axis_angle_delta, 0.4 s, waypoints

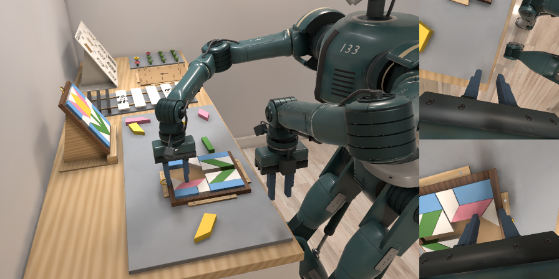R 533 -62 46, 0 0 -100, 100 1 0, 40. L 312 141 95, 1 0 -100, -100 -3 -1, 30. Base. Camera 604 845 645, -16 -87 -47, -98 21 -6

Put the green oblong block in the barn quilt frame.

right position: -0.4 -0.9 2.0; rotation: -0.02 0.04 1.00 0.8
left position: 0.0 0.0 0.0
